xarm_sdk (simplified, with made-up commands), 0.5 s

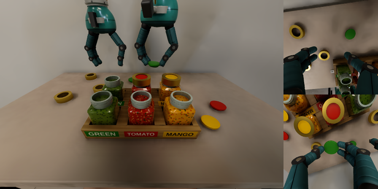R 501 -41 112, 3 0 -100, 37 93 1, 32, tips 0 -25 145, 12 25 146, -12 24 146. L 548 120 96, -1 -1 -100, -17 -98 1, 71, tips 0 44 145, 12 -43 146, -12 -44 147. Base. Head 0 35. Camera 196 0 194, 82 0 -57, 0 -100 0
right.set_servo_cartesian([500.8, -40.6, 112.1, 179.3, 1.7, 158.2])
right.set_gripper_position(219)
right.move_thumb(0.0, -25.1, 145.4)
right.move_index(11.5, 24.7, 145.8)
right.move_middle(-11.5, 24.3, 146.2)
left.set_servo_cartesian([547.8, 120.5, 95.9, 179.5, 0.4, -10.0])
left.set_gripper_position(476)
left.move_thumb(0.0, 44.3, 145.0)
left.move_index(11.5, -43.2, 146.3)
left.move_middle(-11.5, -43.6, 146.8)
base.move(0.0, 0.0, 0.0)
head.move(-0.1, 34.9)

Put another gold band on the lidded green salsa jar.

right.set_servo_cartesian([447.4, 58.7, 131.5, 179.2, 1.5, 158.2])
right.set_gripper_position(125)
right.move_thumb(0.0, -21.3, 144.3)
right.move_index(11.5, 22.2, 145.9)
right.move_middle(-11.5, 22.8, 146.2)
left.set_servo_cartesian([607.9, 218.0, 64.6, 180.2, 0.1, 41.8])
left.set_gripper_position(479)
left.move_thumb(0.0, 45.1, 145.0)
left.move_index(11.5, -43.5, 146.4)
left.move_middle(-11.5, -43.9, 146.8)
